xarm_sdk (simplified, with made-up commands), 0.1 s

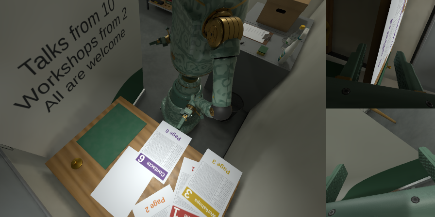R 162 -410 35, 79 -41 -45, -61 -59 -53, 110. L 216 360 6, 75 60 -26, 20 16 97, 44. Base. Camera 419 674 861, -15 -48 -87, -96 29 1
right.set_servo_cartesian([161.6, -409.6, 35.3, -130.1, -46.1, -86.2])
right.set_gripper_position(850)
left.set_servo_cartesian([216.1, 359.6, 6.3, 105.1, -0.1, 128.7])
left.set_gripper_position(341)
base.move(0.0, 0.0, 0.0)

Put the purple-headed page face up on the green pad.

right.set_servo_cartesian([161.4, -409.7, 35.2, -130.1, -46.1, -86.2])
left.set_servo_cartesian([235.0, 374.3, 7.2, 105.1, -0.1, 128.4])
base.move(0.0, -0.1, 0.0)
